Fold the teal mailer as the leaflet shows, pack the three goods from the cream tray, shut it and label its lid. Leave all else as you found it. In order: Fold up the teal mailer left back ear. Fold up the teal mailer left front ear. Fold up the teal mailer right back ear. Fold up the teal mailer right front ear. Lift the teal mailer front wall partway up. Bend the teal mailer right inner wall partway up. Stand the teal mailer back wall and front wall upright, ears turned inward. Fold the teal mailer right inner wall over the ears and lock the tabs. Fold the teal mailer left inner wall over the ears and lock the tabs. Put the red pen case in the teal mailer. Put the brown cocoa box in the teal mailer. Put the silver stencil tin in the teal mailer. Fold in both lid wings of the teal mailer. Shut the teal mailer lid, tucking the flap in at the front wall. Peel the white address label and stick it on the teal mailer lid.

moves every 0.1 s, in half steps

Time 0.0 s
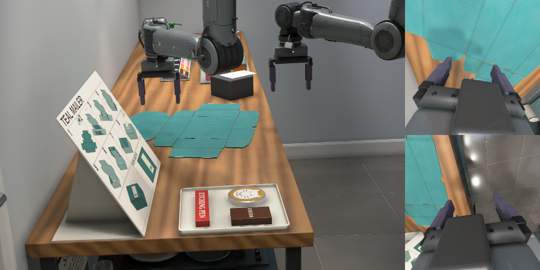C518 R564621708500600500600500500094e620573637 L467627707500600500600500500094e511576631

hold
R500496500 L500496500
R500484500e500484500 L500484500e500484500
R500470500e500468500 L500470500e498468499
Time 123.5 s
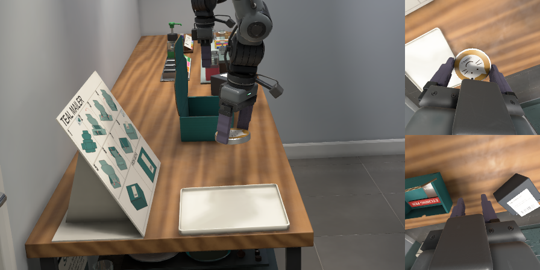C518 R502615778500600500506500600040e575525816 L516624616482598511553500585084e508488579

L475500626502480501500
L475500626502478501500
L474500623500478500500
L474500623500480500500
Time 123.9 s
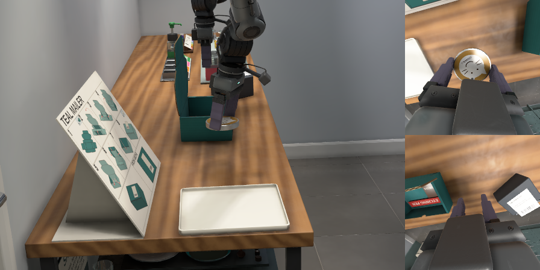C518 R502615778500600500506500600040e575525816 L511624640481598509540500591084e516498584

L474500623500480500500
L476500624500478500500
L475500626502478501500e544582570
L474500623502480501500e536584582
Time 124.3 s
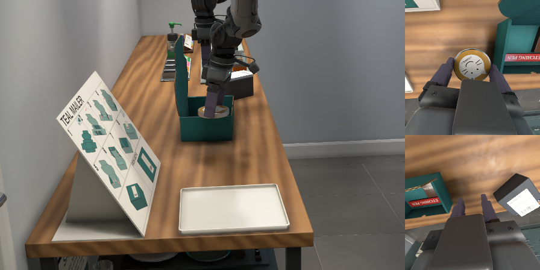C518 R502615778500600500506500600040e575525816 L505624671479598505523500597084e526515597

L472502622500480500500e533584596
L476506624500478500500e528582611
L476508624500480500500e518576620
L475510617500488500500e502564614
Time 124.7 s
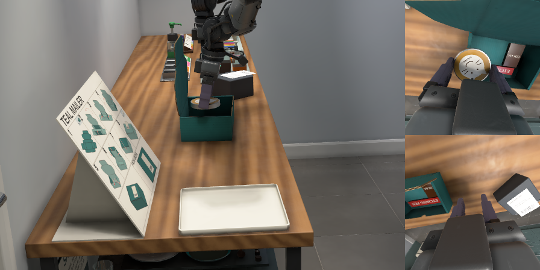C518 R502615778500600500506500600040e575525816 L500625695479598502510500600084e532533620

L476510604500494500500e492550603
L486506566
L494502530
L499500506
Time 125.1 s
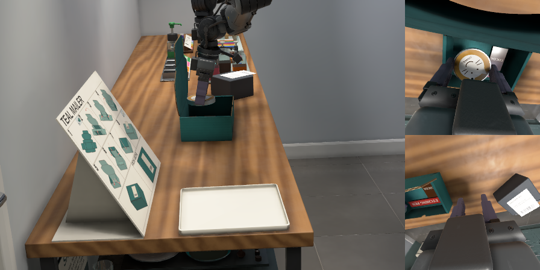C518 R502615778500600500506500600040e575525816 L497627710479598502507500600084e531540636

L499500502
hold
hold
hold
hold
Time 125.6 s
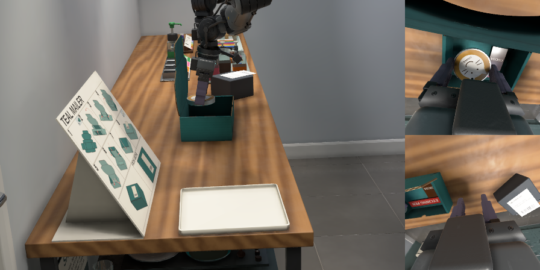C518 R502615778500600500506500600040e575525816 L497627710479598502507500600084e531540636

L494540499
L490578497
L493586497
L498574499
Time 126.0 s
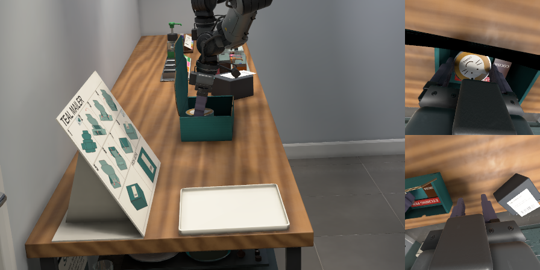C518 R502615778500600500506500600040e575525816 L495640710479598502507500600084e531541640

L500556500
L500538500
L500524500
L500514500500500500510
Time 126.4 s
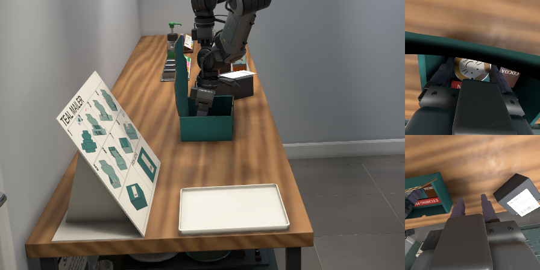C518 R502615778500600500506500600040e575525816 L495650710479598502507500600084e531542644

L500506500
hold
hold
hold
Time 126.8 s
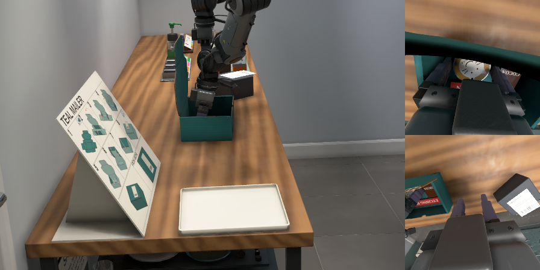C518 R502615778500600500506500600040e575525816 L495650710479598502507500600094e531542645

hold
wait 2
R490484493493466510500 L500448500e501494471
R482466487484432519500 L499396497500500500460
R478458485481418522500 L502378492500502500460
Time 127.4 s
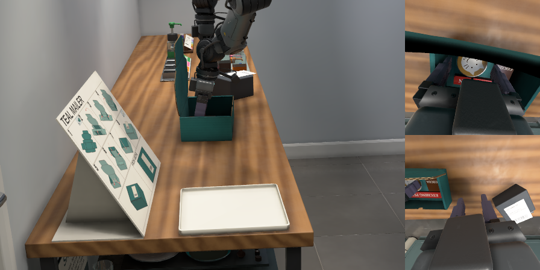C518 R500612777493600493481505598040e573522823 L495639710479598502507500600094e531541639

R478460481481418522500 L503384479500510500460
R477462480481418522500 L503406448503540504460
R477464480481420522500 L504432419506568505463e455436349
R475468474478420523500 L504452400507582508500e437408332
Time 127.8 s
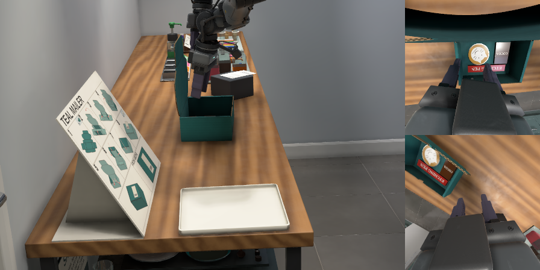C518 R495603773487595473426509567040e564516836 L496619700479597510534498594054e526533617

R470472474479420521500 L504464395507586508500e422388344
R463480475481420520500 L506468396508586506500e409376367
R459486474481428520500 L498464399510586507500
R476494482488456512500 L475454423510586507500
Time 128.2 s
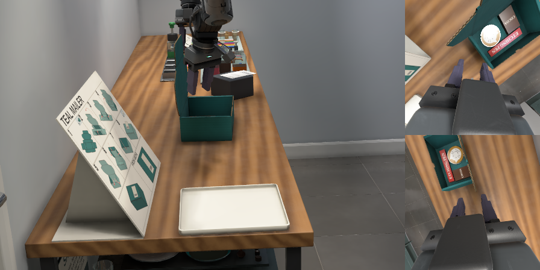C518 R488598767495588453401501513040e551519841 L496611677485595528584497554040e508507588

L452444457508584506500
L437450503506574505500
L435462533505562503500
L453478533504540502500
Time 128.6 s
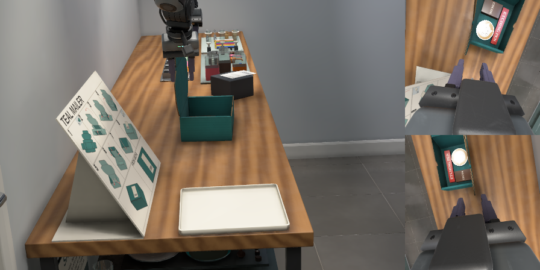C518 R487598766497587451400500506040e549520841 L484600675500593537600500502040e492496583

L477490515502518501500
L494498504500506500500
R500500500
hold
